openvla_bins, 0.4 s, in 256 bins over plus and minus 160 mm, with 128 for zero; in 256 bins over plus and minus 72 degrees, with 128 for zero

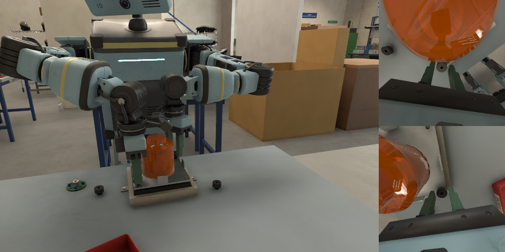R -136 129 660, 2 95 32, 29 30 -91, 33. L -47 79 809, 1 95 31, -73 -21 65, 33. Base. Camera 404, -1 -95 -31

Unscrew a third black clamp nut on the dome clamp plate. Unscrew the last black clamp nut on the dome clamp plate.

128 128 128 130 213 157 76 128 128 128 129 213 156 77 128 128 128
